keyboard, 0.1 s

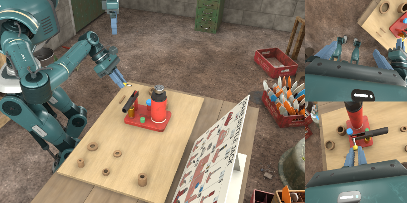R -120 681 999, 58 79 -21, -34 0 -94, 12. L -163 542 1240, 0 100 0, 9 0 -100, 110. Base. Camera 828, 0 61 79, 100 0 0

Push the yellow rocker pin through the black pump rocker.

R> d1 f5 x11
